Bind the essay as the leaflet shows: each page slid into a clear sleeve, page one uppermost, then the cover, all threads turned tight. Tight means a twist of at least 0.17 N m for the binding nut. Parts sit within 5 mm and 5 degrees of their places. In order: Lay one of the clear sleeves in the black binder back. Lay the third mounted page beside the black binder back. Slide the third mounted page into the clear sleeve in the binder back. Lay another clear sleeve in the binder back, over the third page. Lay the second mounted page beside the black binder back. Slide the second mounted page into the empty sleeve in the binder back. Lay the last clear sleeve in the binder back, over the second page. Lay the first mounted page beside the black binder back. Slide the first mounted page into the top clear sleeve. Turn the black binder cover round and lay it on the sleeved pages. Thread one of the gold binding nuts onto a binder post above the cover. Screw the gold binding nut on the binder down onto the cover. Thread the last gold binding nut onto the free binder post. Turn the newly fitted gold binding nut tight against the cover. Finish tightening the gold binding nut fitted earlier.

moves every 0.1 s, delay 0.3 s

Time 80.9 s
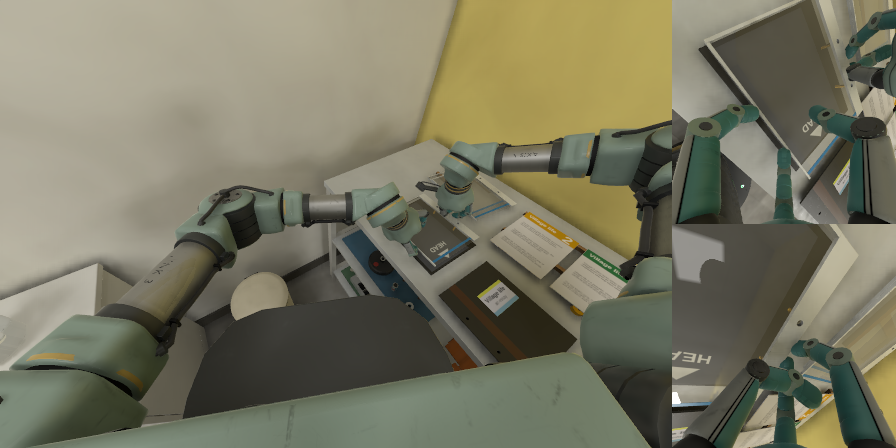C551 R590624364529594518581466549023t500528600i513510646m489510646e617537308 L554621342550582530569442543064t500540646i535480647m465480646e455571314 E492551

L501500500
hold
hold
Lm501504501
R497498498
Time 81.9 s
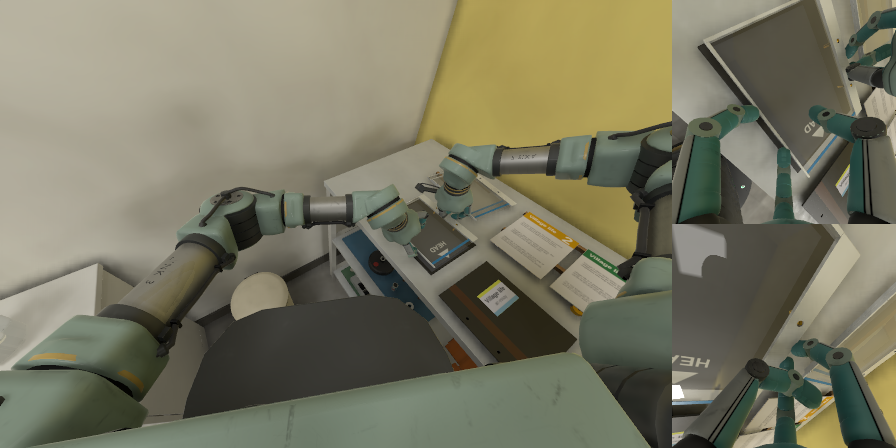C551 R590626364529594518581466549023t500528600i513510646m489510646e617538308 L554622342550581530569442543064t500540646i534480647m465480647e455572314 E492551

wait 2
R497498498500500500500
Li500503500
R494498502 L498498504501499500500
R488498511500499500500 L493498511501498500500
R482498519500497500500 L487498518501497500500m500505499
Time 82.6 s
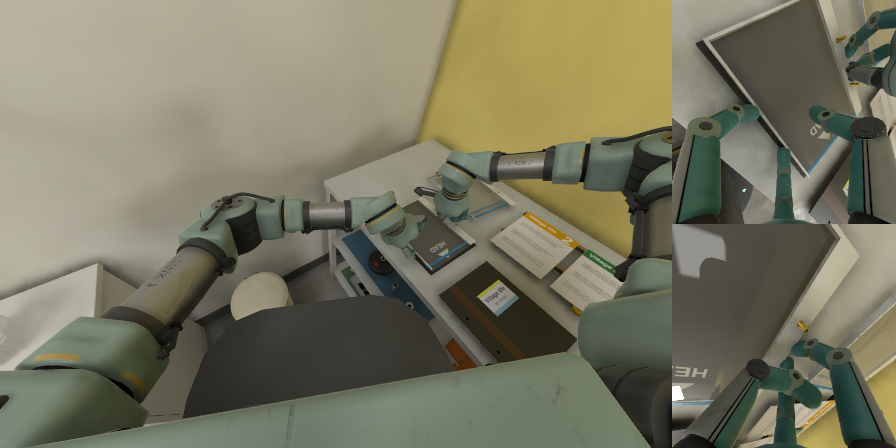C551 R589629364529594519581465548023t500528600i513510646m489510646e617539309 L554625342550581531570441541064t500540646i535480647m466480647e455574313 E492551

R478498525500496500500 L484498523501497499500
R476498527500496500500 L482498525501497499500
R476498528500496500500 L482498526501496499500m500504500
R476498528500496500500 L482497526500496499500
R476498528500496500500 L483497525500496499500
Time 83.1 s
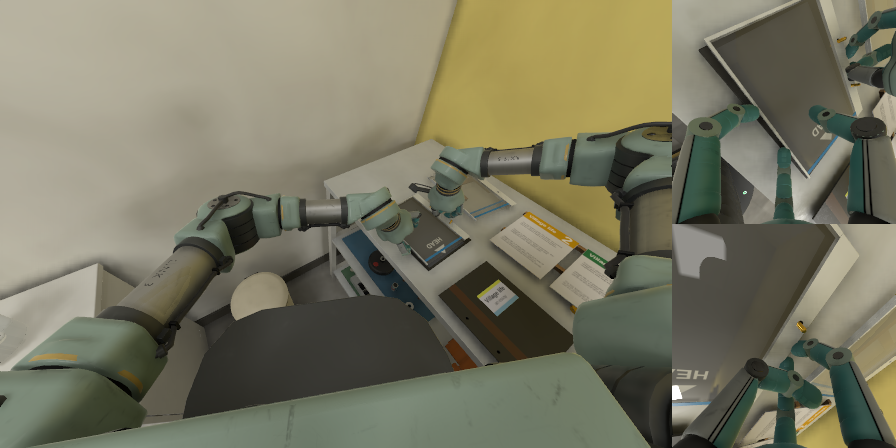C551 R586629369529594520580465549023t500528600i513510646m489510646e612540313 L551626347549581532569441543064t500540646i535480647m466480646e453574314 E492551

R476498527500496500500 L482497525m500504500
R476497527500496500500 L482498525501497500500
R476497527 L482497526501496500500
R476497528500496500500 L483497526501496500500
R476498528500496500500 L482497526501496499500
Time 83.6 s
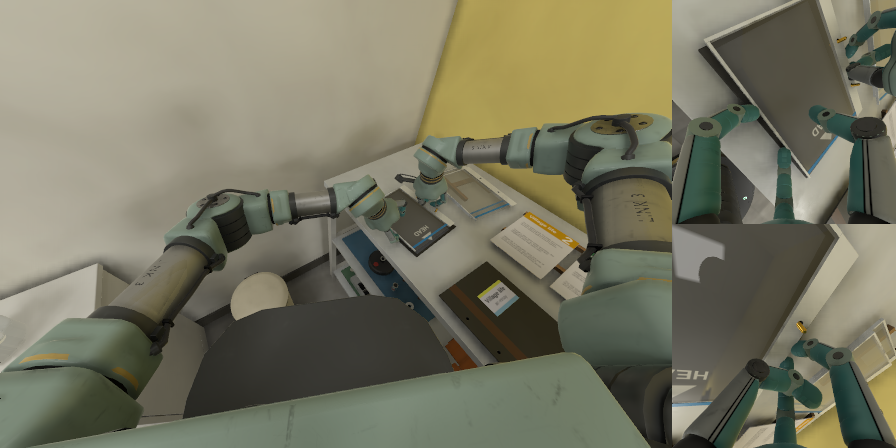C551 R578629381528594521577465553023t500528600i512510646m489510646e602541320 L544626357548581534566441546064t500540646i535480647m465480646e449573314 E492551

R476498528501496500500 L482497526501496499500m500503500
R475498527501496500500 L482498526501496499500
R475498527500496501500 L482498525i500502499
R476498526500496501500 L483498524501497500500
R477498525500496501500 L484497523501497500500
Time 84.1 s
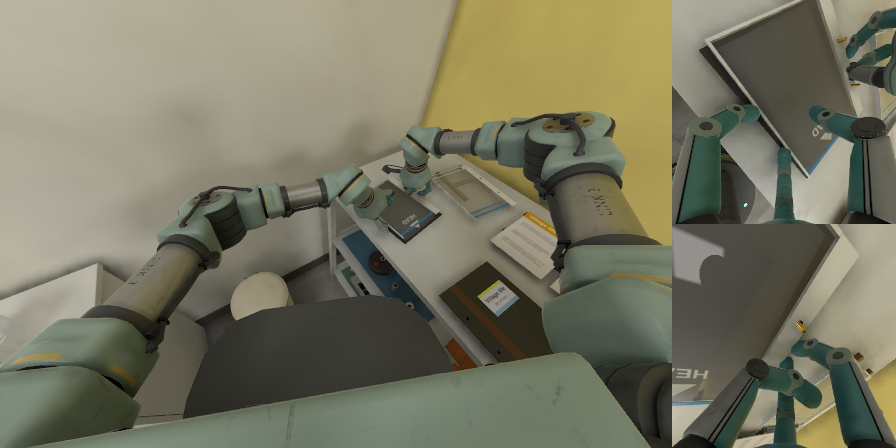C551 R569629393527594522574465557023t500528600i513510646m489510646e589544326 L537626368546581537564441549064t500540646i535480647m465480647e446572314 E492551

R481498519 L487497519501497500500
hold
R493498503 Li501502501
hold
Lm501504500
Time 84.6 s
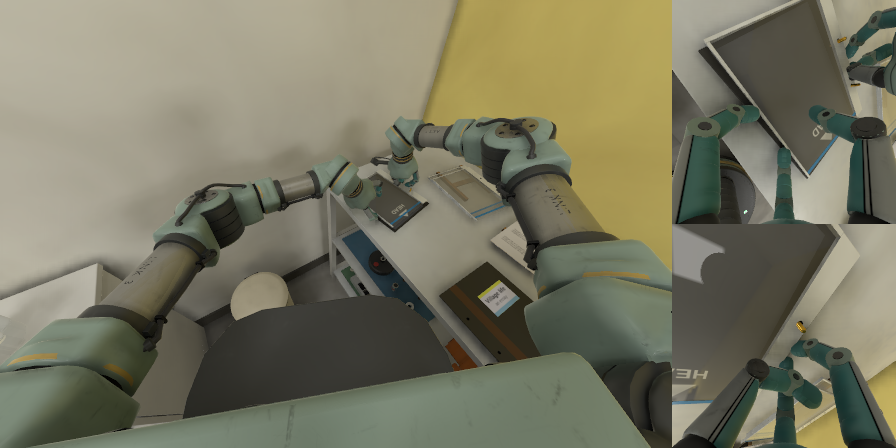C551 R561629404526594524572465560023t500528600i512510646m489510646e576548330 L530626377544581539562441552064t500540646i534480646m465480647e446571314 E492551

hold
hold
R500498500 L498498498
R503498503 L496498496
R506498505 L494498494
R508498506t500500502i499497502m499497502 L493498493
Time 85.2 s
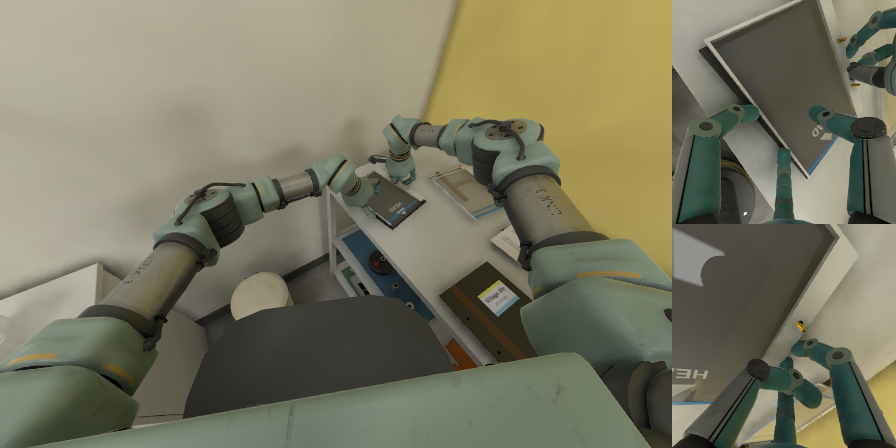C551 R560629406525594524571465561023t500528600i512510646m489510646e574549331 L529626379544581539562441552064t500540646i535480647m465480647e446571314 E492551

R508498505i500499503m498499502 L493498493i499499500m501500500
R506496503t500500502i500500502m499501501 L495497494m500498500
R503486501i500501500 L497487496m500497500
R501475499t500500499 L498475497
R500467498t500500498 L498467499
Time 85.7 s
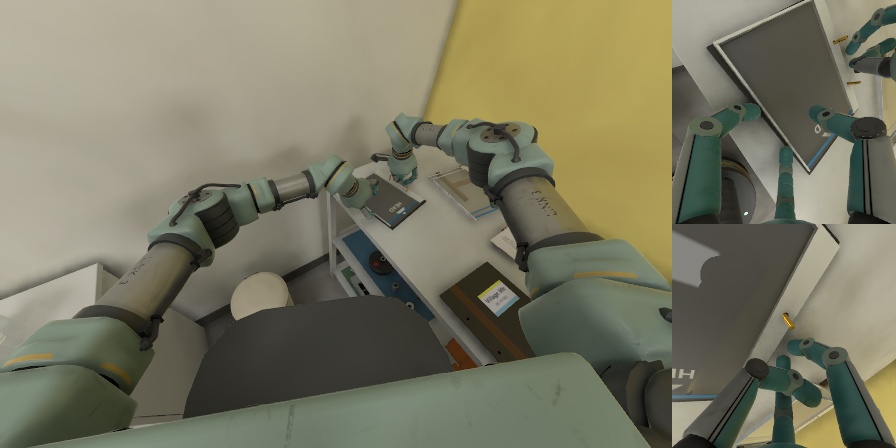C551 R563629408525594524571466561020t500528601i512506647m488506647e572550331 L527625377544580540561441552063t500540646i535482647m466483647e443571314 E492551

R499466497 L499467498
R500476497500500499500 L499477498
R500486498
Rt500500501 L499494499
hold
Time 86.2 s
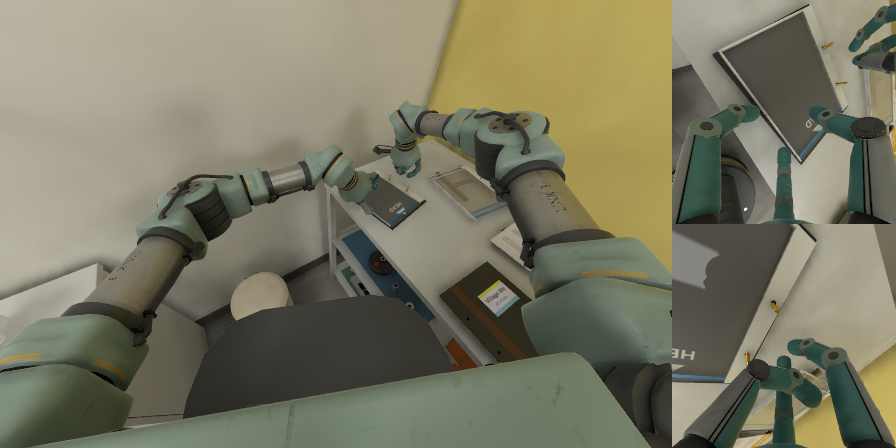C551 R564620409525594524571465561020t500528600i512507647m488507647e574545331 L526617377544580540561441552063t500540646i535480647m466481647e441566315 E492551

Rt500500502
hold
hold
hold
R500498498t500500498
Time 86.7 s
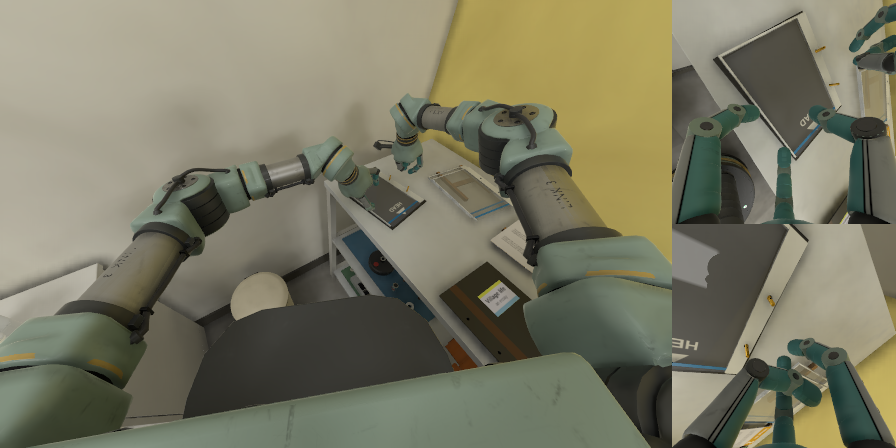C551 R564617409526594524571465561021t500528602i512507647m488507647e574543331 L526614377544581540562441552063t500540646i535480647m466481647e441564316 E492551

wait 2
R501499494500505504500t500471538i504502500m497502500 L501497505503502501500t500508500i507495500m492495500
R501499490500511509500t500451545i511506500m489506500 L501496512507504504500t500517500i515491500m485491500
R500497483500519515500t500445536i517510500m482510500 L501492520511506506500t500523500i521488500m479488500
R497496477499524519500t500460512i519511500m480511500 L499489525514508509500t500520500i519490499m482489499
R495493473498530523500t500476503 L497485531518509511500
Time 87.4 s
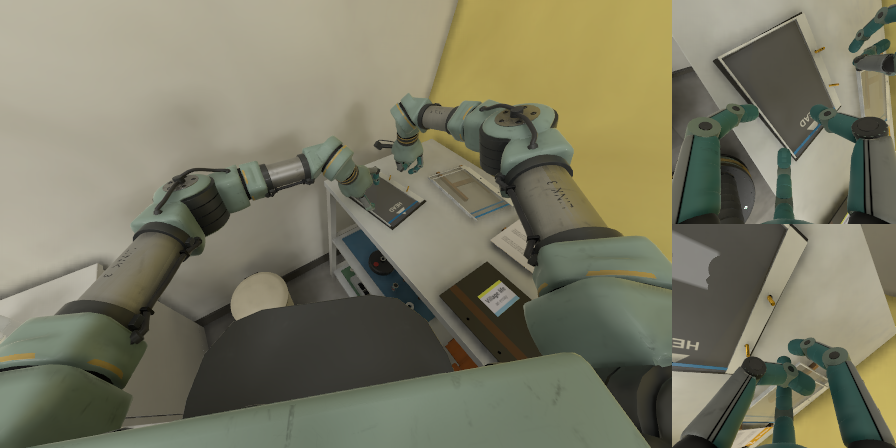C551 R564617409524594523573466559015t500516623i513508647m487508647e574543331 L527614378544580540562440551072t500544646i538478647m462478647e441564316 E492551

R493492470496533525500t500487501i508505500 L495483535520510513500
R493492469494535525500m497502500 L494483538521511514500m498499500
R493492468492535524500t500498500 L495484537521511514500
R493493470491533522500t500499500 L495486533519509513500i500499500
R493493473490529520500 L496488528516507512500
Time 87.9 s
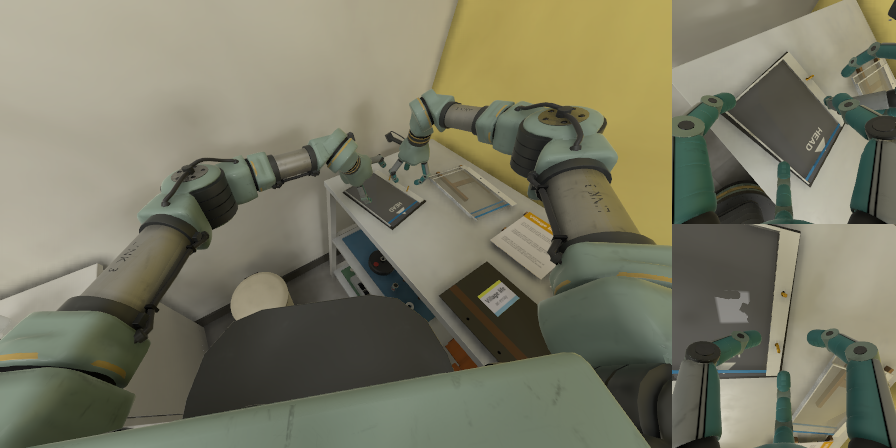C551 R562616400504599516596492527061t500461647i534519647m466519647e587542327 L526610390539576553575441529119t500568647i559467646m442466646e446560317 E492551

R494494478491523516500 L496490522513505510500
R496495483493518512500 L496492517510504508500
R497497489495511507500 L497495510507503505500
hold
hold
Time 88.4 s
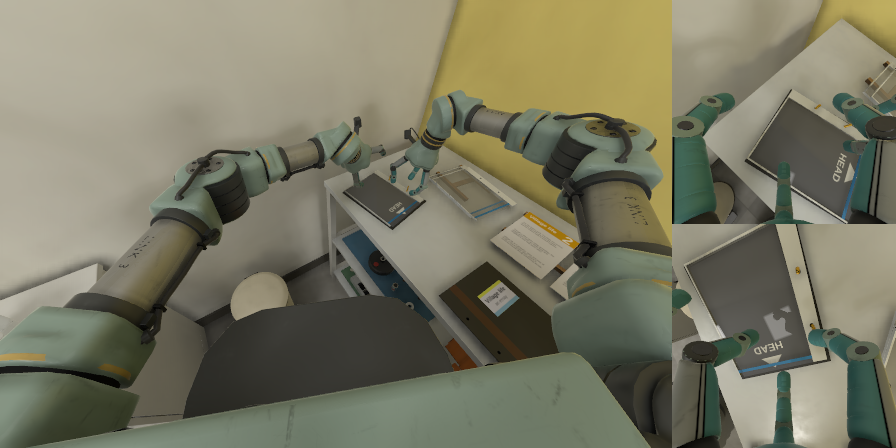C551 R559614389480598507597521485063t500460647i534520647m466520647e599544321 L524605403533568565587451507120t500568647i559466646m441466646e452557317 E492551

R499498498
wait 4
L499499497
hold
L499499497
hold
hold
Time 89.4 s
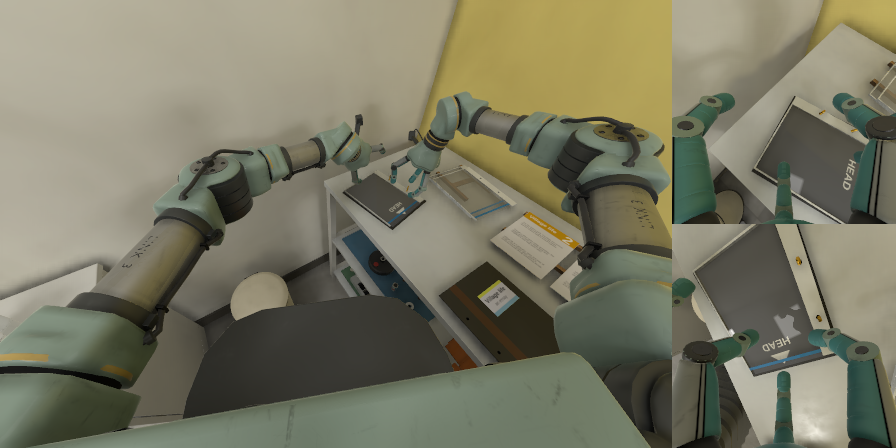C551 R558614387476597505594524477063t500460647i534520647m466520647e602545320 L524604406532566568589454503120t500568647i559466646m441466646e454556317 E492551

hold
Re494493503 Le503502499
Re493486503
Re491481504
Re490480504
Re488480505
Re487480505
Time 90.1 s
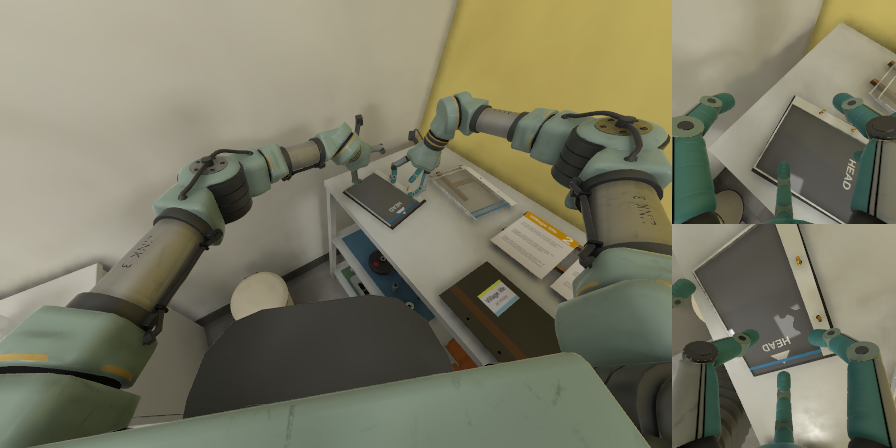C551 R558614387476597505594524477063t500460647i534520647m466520647e601543320 L524604405532566568589454503120t500568647i559466646m441466646e454556317 E492551

Re486481505
Re487486505
hold
hold
hold
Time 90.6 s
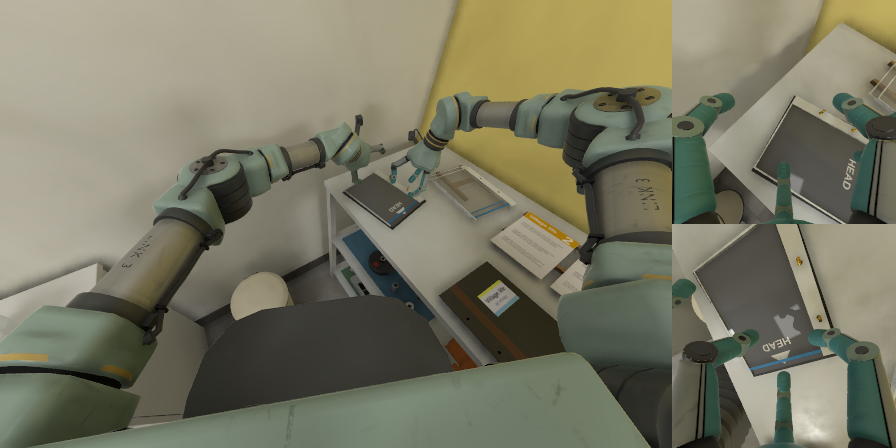C551 R558614387476597505594524477063t500460647i534520647m466520647e598534321 L524604406532566568589454503120t500568647i559466646m441466646e454556317 E492551

hold
B500500499
B500499493
B499496483
B499493470
B498491459
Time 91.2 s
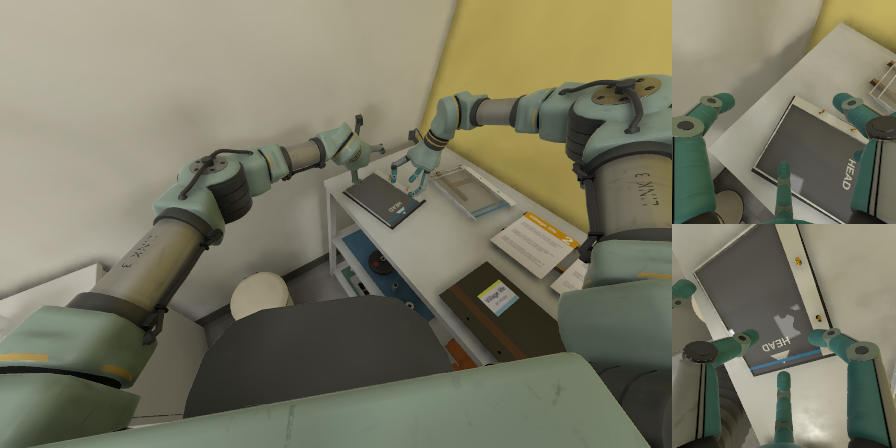C551 R558613387476597505594524477063t500460647i534520647m466520647e597531322 L524604405532566568589454503120t500568647i559466646m441466646e454556317 E492551

B497489448
B497486439
B497485431
B496484425
B495483420
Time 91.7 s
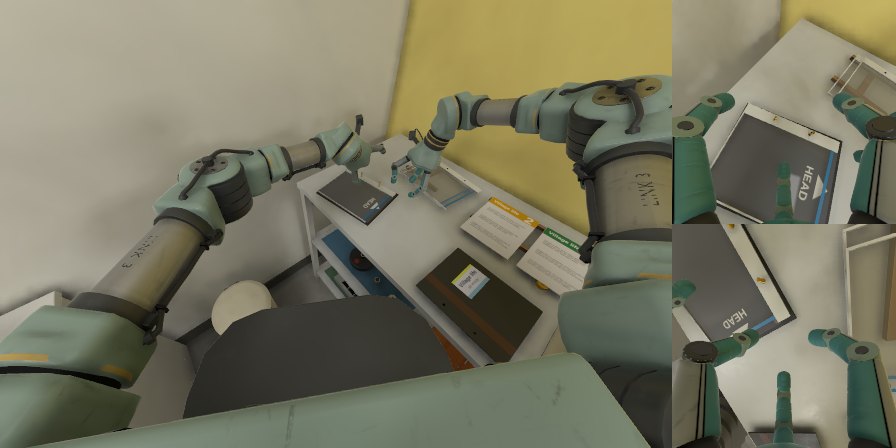C551 R559614387476597505594524477063t500460647i534520647m466520647e594531323 L525604405532566568589454503120t500568647i559466646m441466646e451556316 E492551

B495482418
B495482417
B496482419
B496483422
B496485427
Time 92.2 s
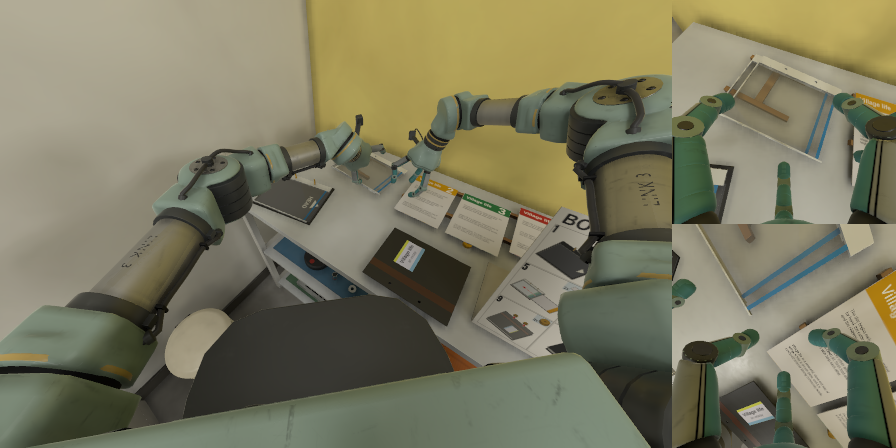C551 R559614387476597505594524477063t500460647i534520647m466520647e593531324 L524604405532566568589454503120t500568647i559466646m441466646e450556316 E492551

B496486434
B497488443
B498489453
B499492463
B499495475
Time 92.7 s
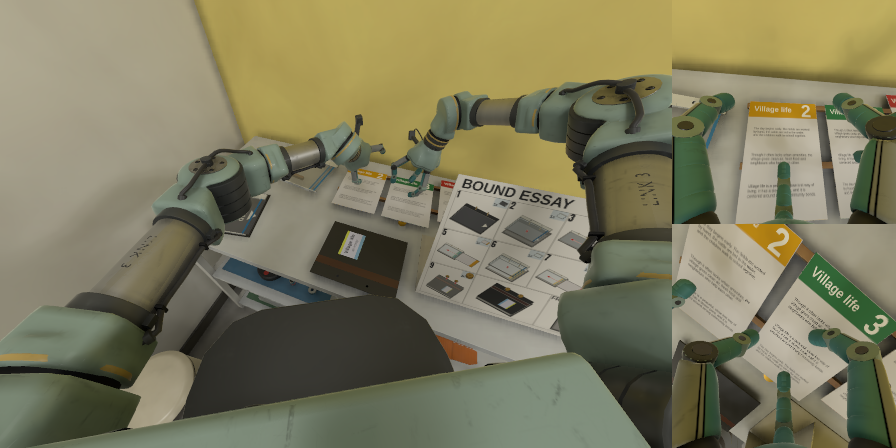C551 R558614387476597505594524477063t500460647i534520647m466520647e594531323 L524604405532566568589454503120t500568647i559466646m441466646e450556316 E492551

B499498488
hold
hold
hold
hold
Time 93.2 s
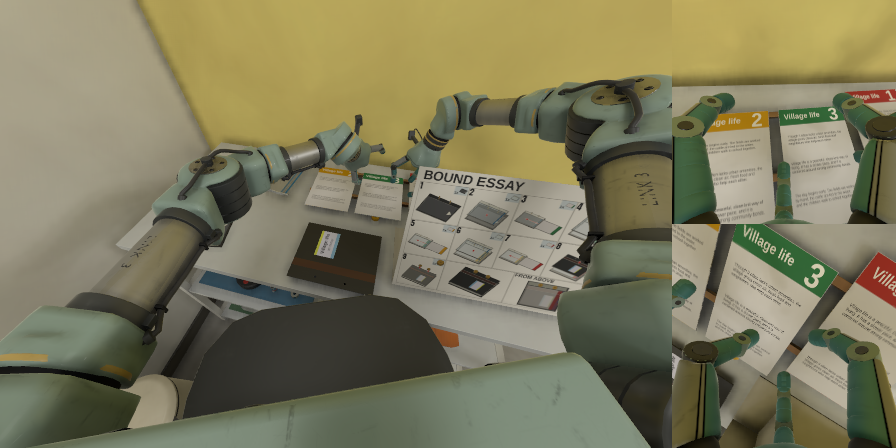C551 R558614387476597505594525477063t500460647i534520647m466520647e596531322 L524604406532566568589454503120t500568647i559466646m441466646e453556317 E492551

hold
hold
hold
hold
R498508498 L497508497
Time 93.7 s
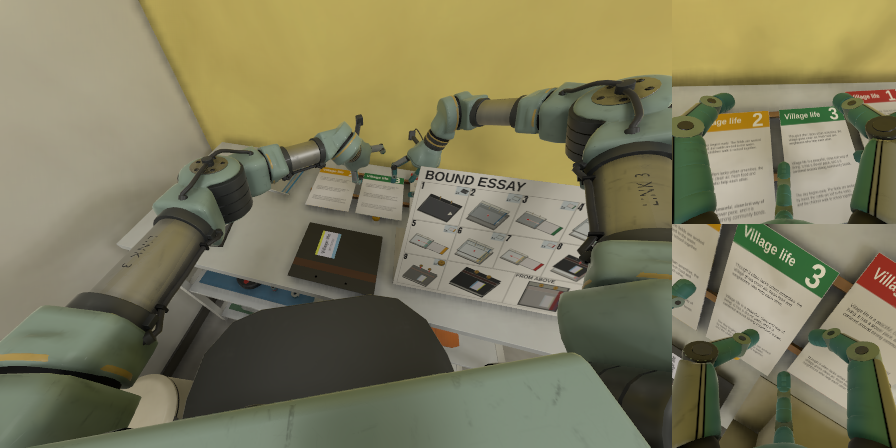C551 R558614387476597505594524477063t500460647i534520647m466520647e597531322 L524604405532566568589454503120t500568647i559466646m441466646e454556317 E492551

R497518497e498520504 L496518497
R497526497e498526504 L495526497
R497526498 L496526498
R498523498 L497524498
R498519498 L499520497
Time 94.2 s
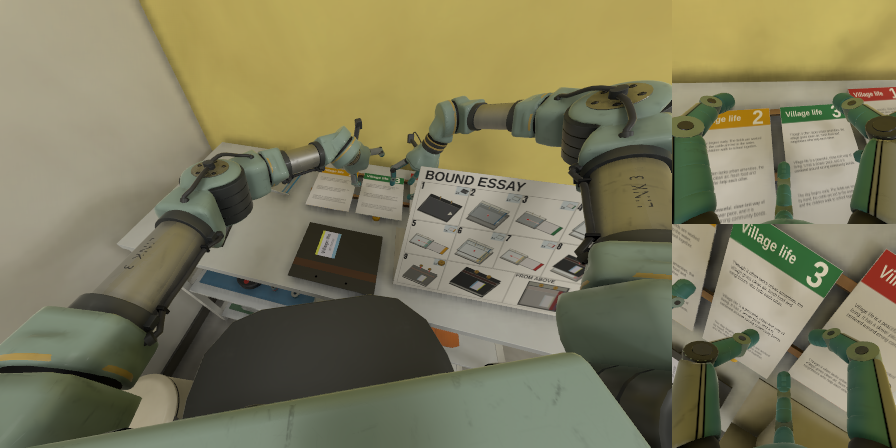C551 R558617387476597505594524477063t500460647i534520647m466520647e597533322 L524608405532566568589454503120t500568647i559466646m441466646e454558317 E492551

R498512498 L499513497
hold
R497501499 L500501497
R496499500 L503500497
R495499500 L504500497m497498499
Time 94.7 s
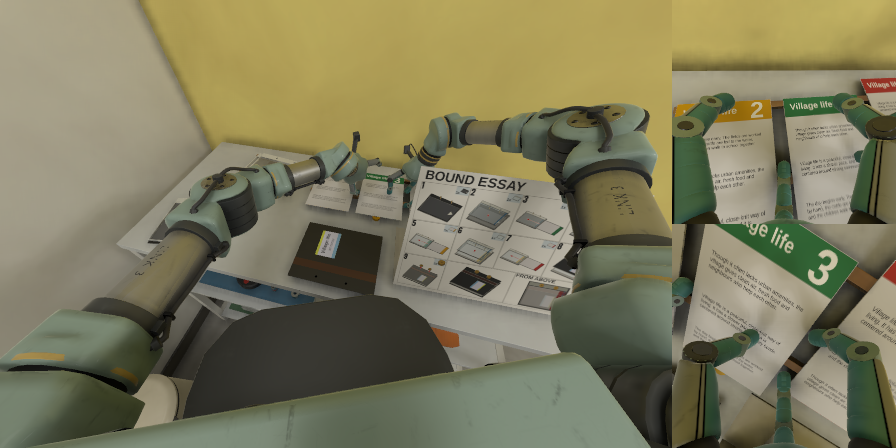C551 R558626387476597505594524477063t500460647i534520647m466520647e596540323 L523616405532566568589454503119t500568647i559466646m443467647e454564316 E492551

R495498500 L504500497m496498499
Lm495498499
hold
Lm493499499
Lm492499499
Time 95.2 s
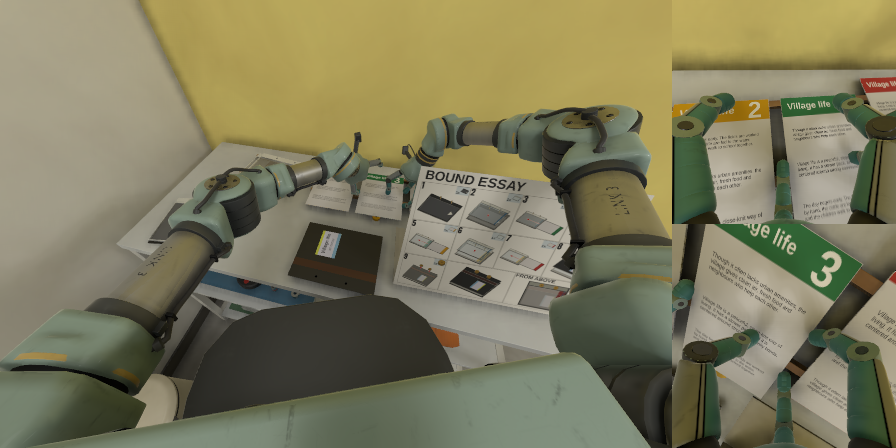C551 R556626387476597505594524477064t500460647i534520647m466520647e595540323 L524616405532566568589454503118t500568647i559466646m445466647e456564316 E492551

hold
Ri501499500 Lm491499499
Rm500499500
Lm491500498
R499496498i500498500 L501497497m491500498
R499491498m500498500 L501493496
R498483498 L501484497m491500498
R498473498 L500474497499500499500
R489467495501502500500 L492466497497501500500
R476465490501504500500 L480465495495504501500m498504500
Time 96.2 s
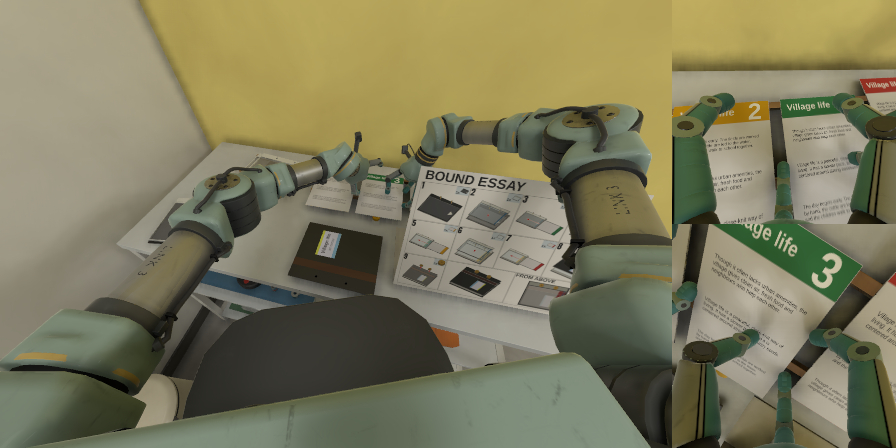C551 R556625387476597505594524477065t500460647i535520647m465521647e595540323 L524616405532567568589454503121t500568647i559466646m440465647e456564316 E492551

R460469484500506500500m500496500 L466470493492506501500m500504500
R449473479500508500500 L456476491491508502500m501505500
R442478477500509500500 L451481490490508502500m501505501
R440480476500509500500m501496499e474478507 L450483490490509502500m501505501
R440481476500509500500 L450484489490509503500m501505501
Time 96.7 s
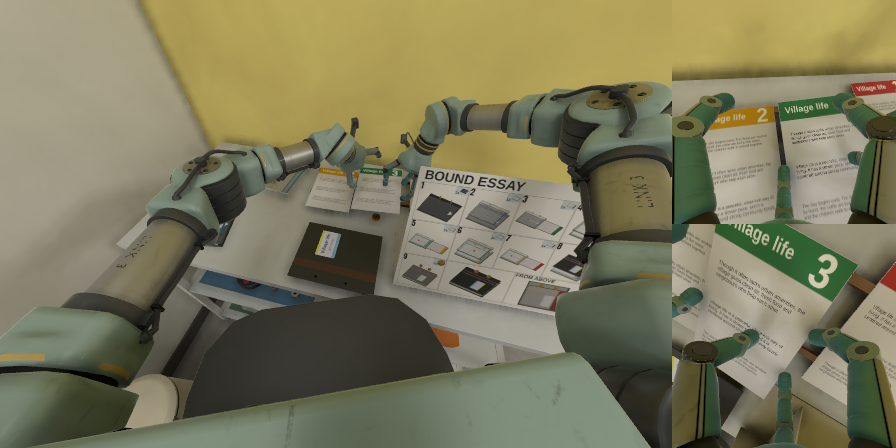C551 R550614385477597507594524475065t500460647i535519647m465521647e595532322 L519605404533570564590456502124t500568647i559466646m436463645e449556318 E492551

R440481475500509500500m502496499 L451484489490509503500
R439481475500509500500 L451485488490509503500
R439481476500509501500m502496500 L451485488490509503500m500505500
R439481477500509501500 L451485488490509504500
R441482477500509501500 L452486488490508504500
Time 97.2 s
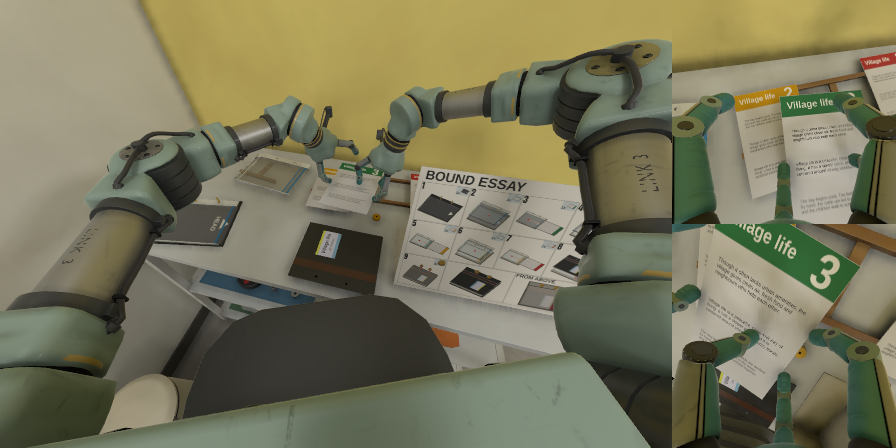C551 R528607376478597509590524463065t500460647i535520647m465520646e587522324 L500599401537579549592460496121t500568647i559466646m440465646e433549317 E492551

R446483479500508500500 L457487488491507504500m498504500
R455486482500507500500 L465490489493506503500
R468489488i499499499 L476492492495504502500m497504500
R482494493 L487495494
R493497497501501501500m502496499
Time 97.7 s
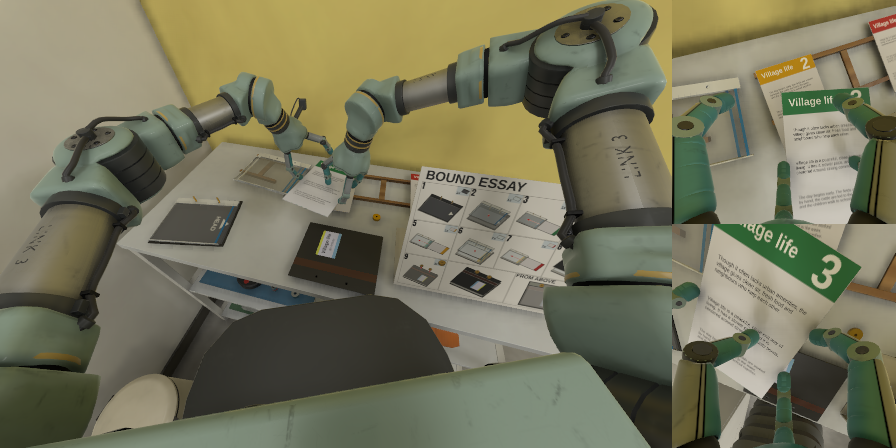C551 R504600367479597512585524452064t500460647i535520647m465520647e572515326 L480594396537586534593464490119t500568647i559466646m442466647e423543315 E492551

Lm496504500
Ri499498500
hold
hold
hold
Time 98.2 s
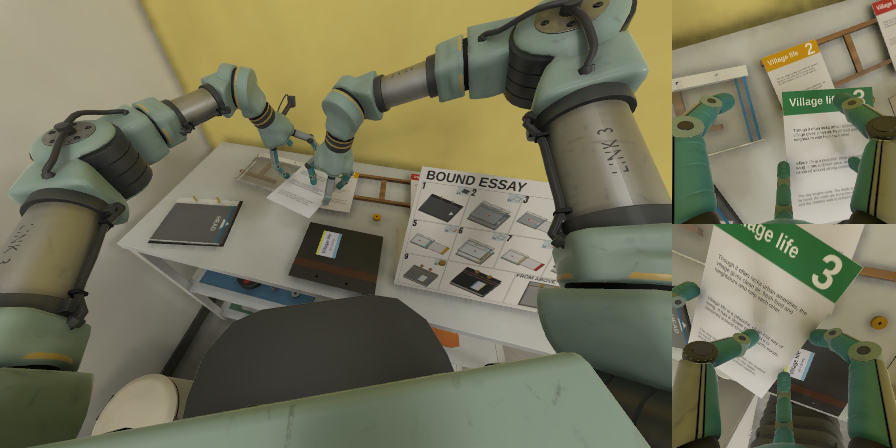C551 R496598364480597513583524449065t500460647i535521646m465520647e566513326 L474593395537588529593466487119t500568647i559466646m442466647e420541314 E492551

hold
B500501499
B503508497
Lm496505500 B507520493
R497499501 B512534488
B516545483
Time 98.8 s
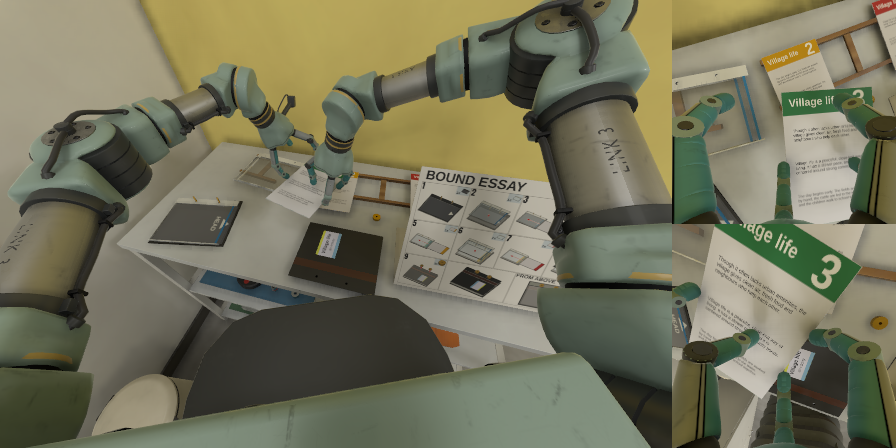C551 R496598364479597513582524449064t500460647i535520646m465520646e566513327 L474593395537588529593466487120t500568647i559466646m441466647e420541314 E492551

Ri499498501m503495500 L495501499499499499500 B520554480
B522559478
B522561478
Ri498498500 B521558479
Lm497506499 B519551481
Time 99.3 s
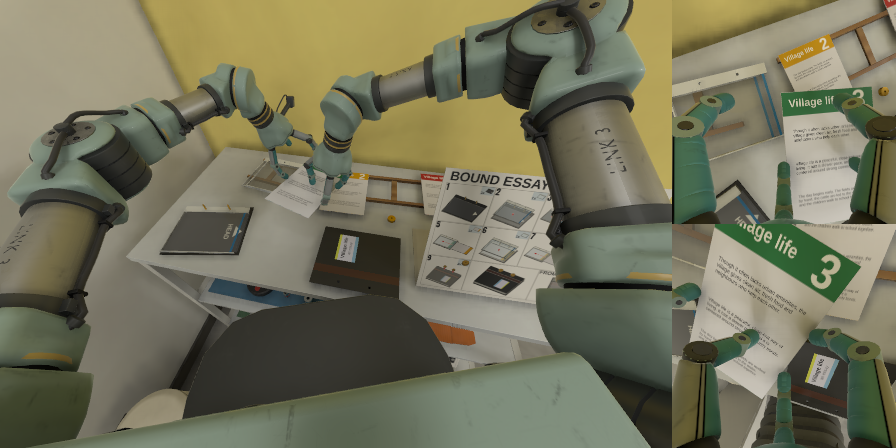C551 R495597364480597513583524449064t500460647i535520647m465520647e568513327 L473593395537588529593466487120t500568647i559466646m441466647e422541313 E492551

Ri498498499 B516542484
Rm503495499 B511531488
B506518494
hold
hold
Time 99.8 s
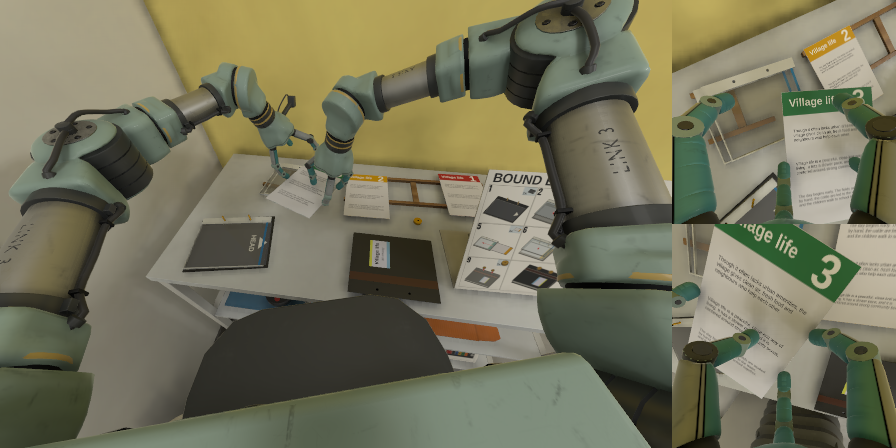C551 R496598364480597513583524449064t500460647i535520647m465520647e569513326 L474593395537588529593466487120t500568647i559466646m441466646e423541313 E492551

hold
Rm502495499 Lm496505500
Ri499498499
hold
hold
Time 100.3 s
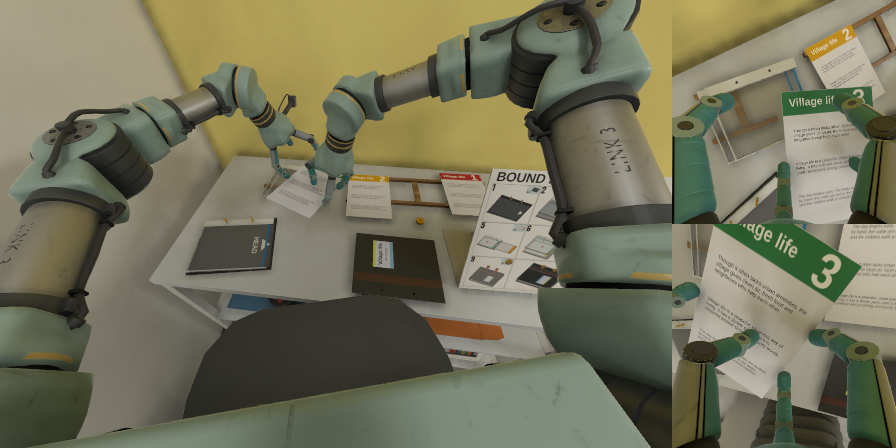C551 R496597364479597513582524449064t500460647i534520647m466520647e566512327 L474592395536589529593466487120t500568647i559466646m441466646e420540314 E492551

Rm502495499
hold
hold
Rm502495499
hold
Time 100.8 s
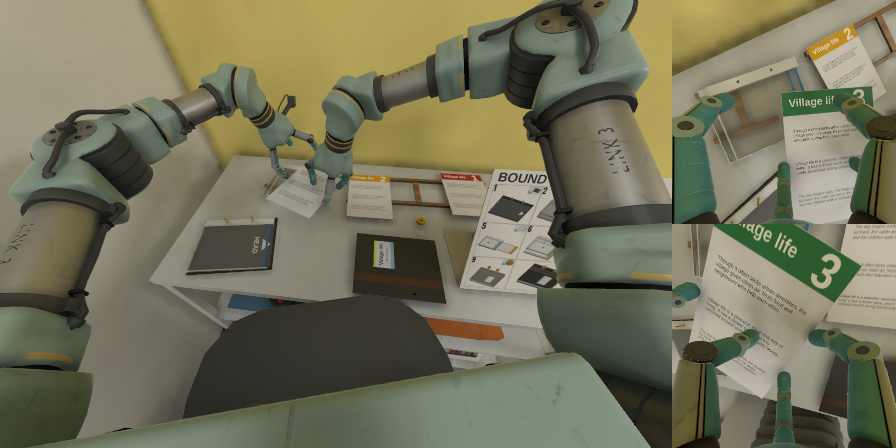C551 R496598364480597513583524449064t500460647i534520646m465520647e566513326 L474593395536589529593466487120t500568647i559466646m441466646e421541314 E492551

Lm497506500
R500500498500502500500i500498500 L504501496499501500500
R500502492500506500500 L507502493499504500500
R498505484501511500500 L511505489500509500500
R497507477501515501500 L516508485500514500500
R496510472502519501500 L519510482500518500500
R495511470501521501500 L522511479500520500500m496505500
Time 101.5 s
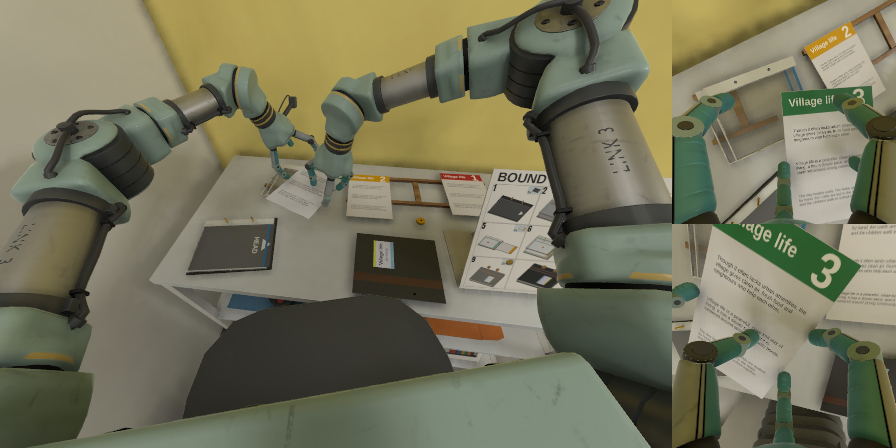C551 R496598363480597513581524446064t500460647i535520646m466520646e566512326 L474593394537589528593466484120t500568647i559466646m442466647e421541314 E492551

R495512468501522501500 L523512477500521500500
R495512469501522500500 L524512475500521500500
R494512469502522500500 L524512474500521500500
R493512470502523500500 L524512473500522500500
R493513470502523501500i499499501 L524513472500522500500
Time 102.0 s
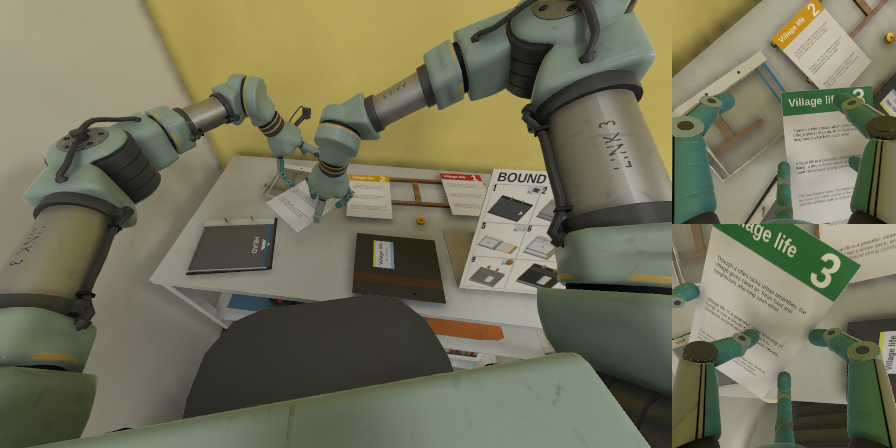C551 R494603351484597519564525427064t500460647i535520646m466520646e563509325 L482597387543589518585467460120t500568647i559466646m441466647e422543314 E492551

R493513471501523501500e474504501 L523513471500522500500
R492513472501523501500 L523513469500521500500
R492513473501523500500m501495500 L523512468500521500500m496505499
R492512474501522500500i500498499 L522512468499521500500
R493511476501521500500 L520512468499520500500
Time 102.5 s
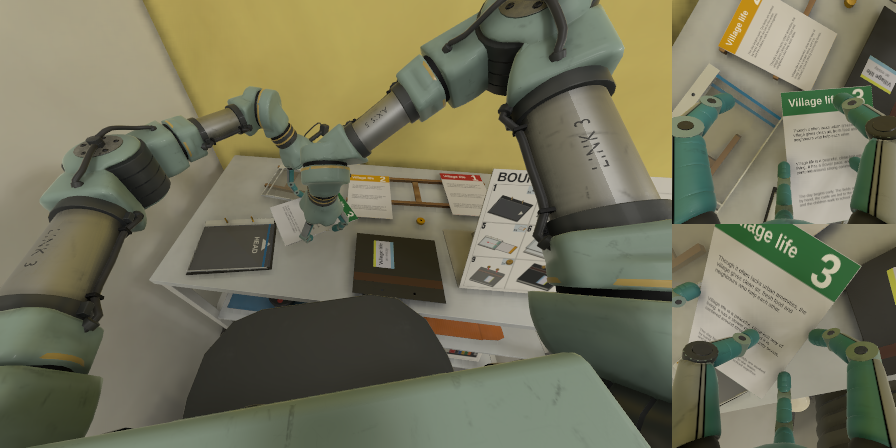C551 R491608339490596524538526411064t500460647i535520647m466520646e554508325 L491602377546589505569468435120t500568647i559466646m441466647e424546315 E492551

R494510480501519500500i500498499 L518511471499518501500
R495508484501516500500m501494500 L514509476500514501500m496506500
R497506490501511500500 L510506482499509501500
L506503489499504500500
Rm502494499
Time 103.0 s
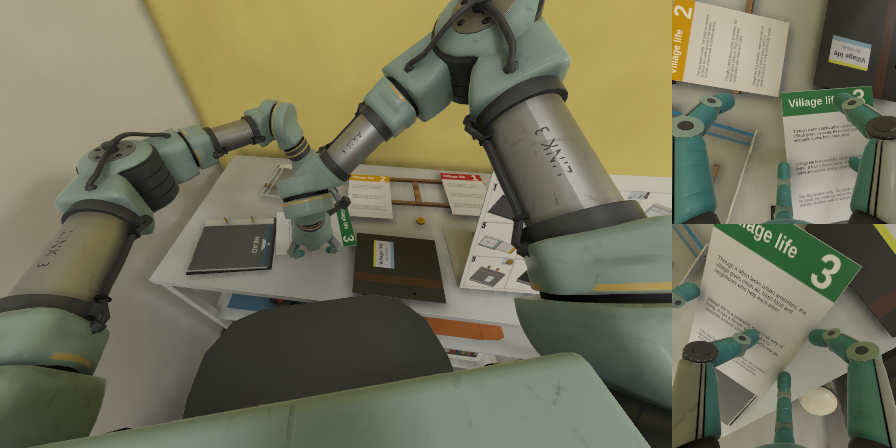C551 R489613329498596527511527404064t500460647i534520647m465520647e543511326 L499607365545589493547469417120t500568647i559466646m441466646e426549316 E492551

R501499500501501500500 L502500496499500500500m497506500
R501499501i501498500
hold
L500500497
R500500502 L499501498
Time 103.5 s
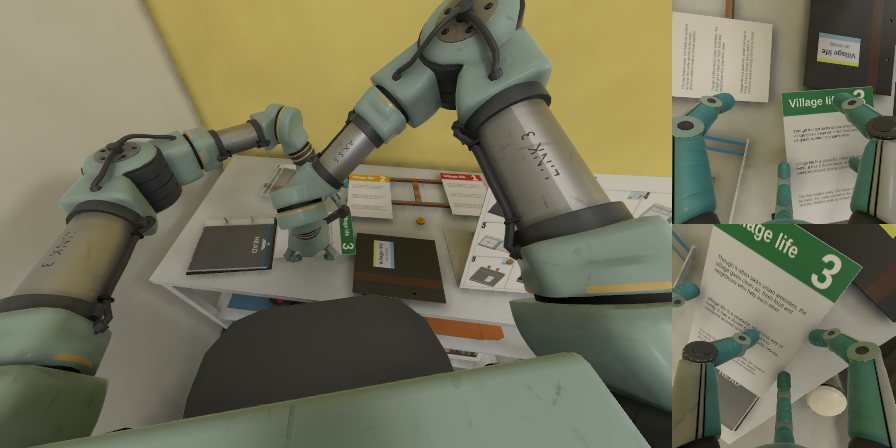C551 R488614327499596527505527404064t500460647i534520646m465520647e540512326 L501608362545589490541470414120t500568647i559466646m441466647e427549316 E492551

R497507503501500496500 L495506499499498497500
R494515505501500492500 L491513501499498493500
R494523505501500491500m501495499 L491520501499498492500
R495525505 L493524500499499494500
R498519503 L496519499499499497500
R501510503 Lm496505499
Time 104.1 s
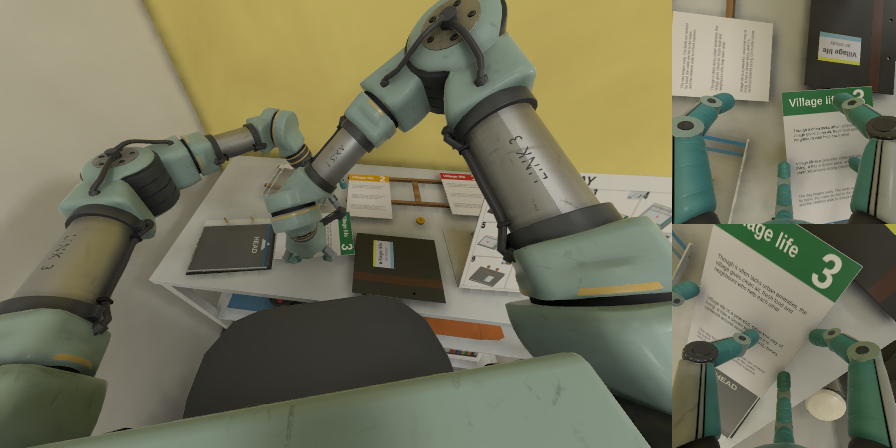C551 R486617327504596528506527404064t500460647i535520647m466519647e536514326 L499610363549587490540468414120t500568647i559466646m441466647e425551315 E492551

hold
Rm501496500 L501501497
L501501497
hold
hold
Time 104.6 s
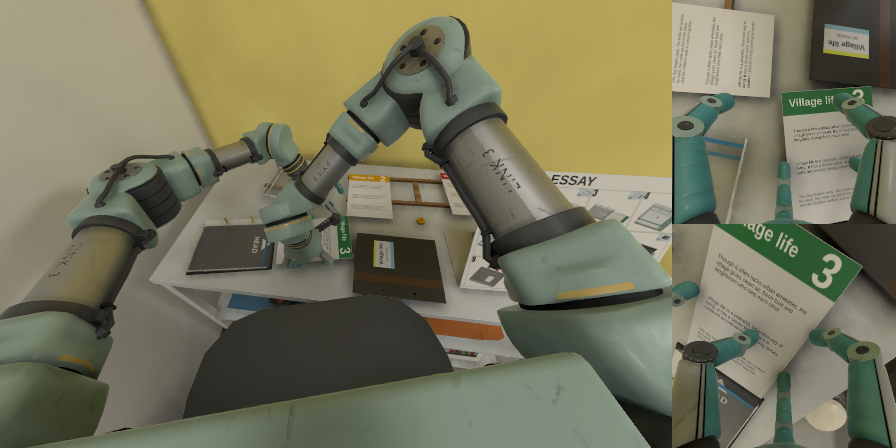C551 R486623328507596528507527404064t500460647i535520647m466520646e531519326 L498615363553585490539466414120t500568647i559466646m441466646e423557314 E492551

hold
R494502502502501501500 L493501497500499502500m497506500
R486504502503500503500e488506498 L486502497502499504500
R481504502e484507497 L481503497
R482503502503500502500e485507497 L482503497
R488503501 L487504497
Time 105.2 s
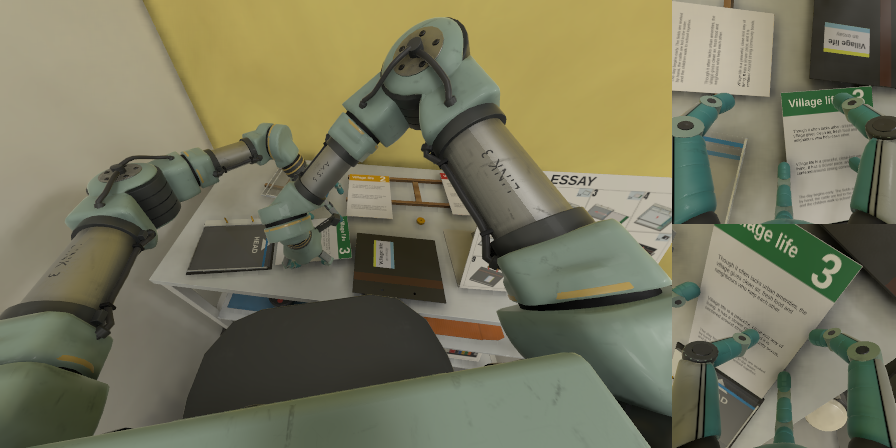C551 R485624328507596528507528404064t500460647i535520647m466520647e530519326 L497616363552585491539467414120t500568647i559466646m441466646e423557314 E492551

R494504502 L494505497
R499504502 L498506497
R502503502m500496499 L501505497
R502502500i499497500 L501503496
R503501499 L501502495m497506500
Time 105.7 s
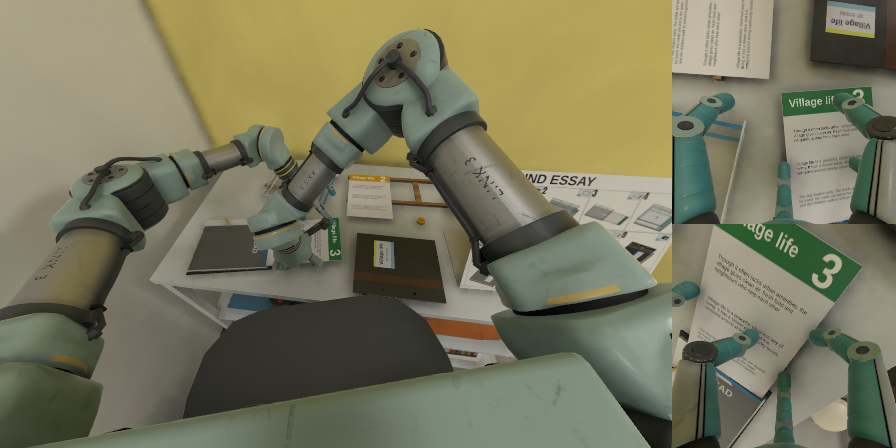C551 R479626328505595531507530405064t500460647i535520647m466520647e525521325 L492617363550586493539470413120t500568647i559466646m441466646e419557313 E492551

R502501500499501499500 L501503496498498501500
R502500501498500499500 L500504497497498501500
R502500503m500497501 L501504499496498500500m496505500
R502500504498500499500m500498501 L500504499496499500500
R499500504 L498503499
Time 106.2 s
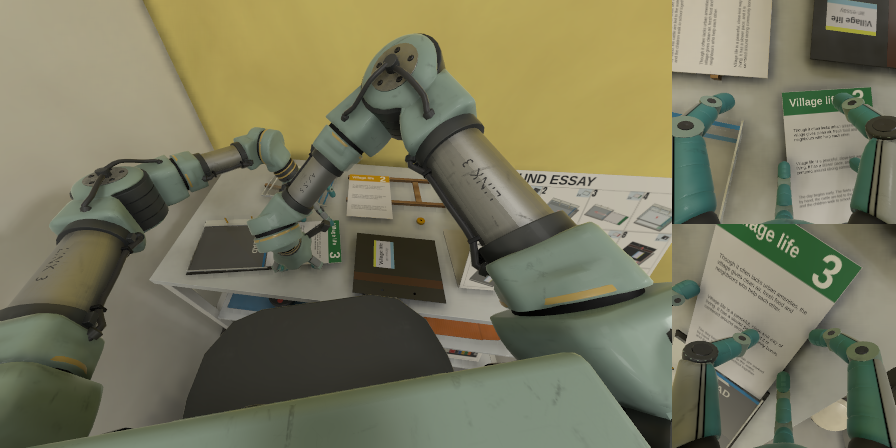C551 R479627327504595530506530405063t500460647i535520647m466519646e525522325 L491619363550586493540470413119t500568647i559466646m442466647e418558312 E492551

R496500503 L495502498
R494499502 L492501497
R492499501i499496499 L491501497
R492499502501501500500m499498501 L491501497499499502500
R493500502501501502500 L492502497499499503500
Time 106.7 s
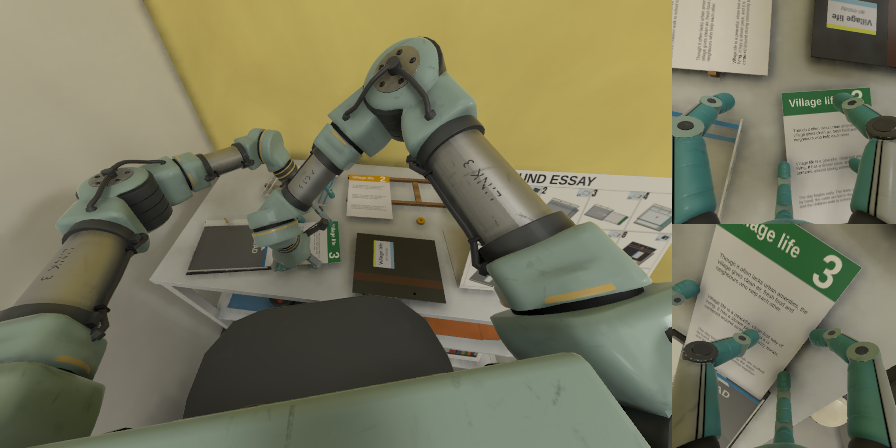C551 R478627327504596527507527404064t500460647i535521647m466519646e525523326 L490620363550586490540467414120t500568647i559466646m441466647e419558313 E492551

R493500502 L493503497499499504500
R493500502501500503500i499496499m499498501 L493503497m496504500
R490500501 L490502497499498503500
R487500501 L486501497
R484500501i499495499 L483501496m496504499
